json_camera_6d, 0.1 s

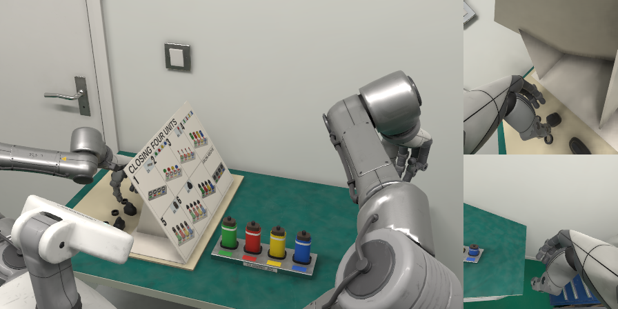R 306 49 1004, 0 87 50, 68 -37 64, 39, tips 14 23 134, 25 78 135, 6 78 135, -11 43 72. L -302 110 1556, 0 87 50, -54 42 -73, 42, tips 14 -22 134, 26 -80 135, 7 -79 135, -11 -44 71. Base. Camera 959, 0 -86 -50
{"right": {"position": [0.306, 0.049, 1.004], "rotation": [-0.736, -0.340, 0.586, 0.677, -0.367, 0.637], "gripper": 0.039, "thumb": [0.014, 0.023, 0.134], "index": [0.025, 0.078, 0.135], "middle": [0.006, 0.078, 0.135], "ring": [-0.011, 0.043, 0.072]}, "left": {"position": [-0.302, 0.110, 1.556], "rotation": [0.839, 0.270, -0.473, -0.544, 0.416, -0.728], "gripper": 0.042, "thumb": [0.014, -0.022, 0.134], "index": [0.026, -0.080, 0.135], "middle": [0.007, -0.079, 0.135], "ring": [-0.011, -0.044, 0.071]}, "base": [0.000, 0.000, 0.000]}

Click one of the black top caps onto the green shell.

{"right": {"position": [0.306, 0.049, 1.004], "rotation": [-0.736, -0.340, 0.586, 0.677, -0.367, 0.637], "gripper": 0.039, "thumb": [0.014, 0.023, 0.134], "index": [0.025, 0.078, 0.135], "middle": [0.006, 0.078, 0.135], "ring": [-0.011, 0.043, 0.072]}, "left": {"position": [-0.302, 0.129, 1.568], "rotation": [0.839, 0.276, -0.469, -0.544, 0.419, -0.727], "gripper": 0.042, "thumb": [0.014, -0.022, 0.134], "index": [0.026, -0.079, 0.135], "middle": [0.007, -0.079, 0.135], "ring": [-0.011, -0.043, 0.070]}, "base": [0.000, 0.000, 0.000]}
